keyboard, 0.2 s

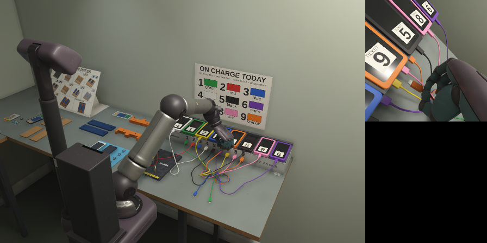R 205 894 1291, -10 99 -7, 88 6 -47, 0, tips 18 40 107, 19 54 109, 6 45 62, -10 43 56, -22 42 50. Base. Camera 1802, 0 49 87, 100 0 0

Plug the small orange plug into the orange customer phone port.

> d4 f10 w3 e1
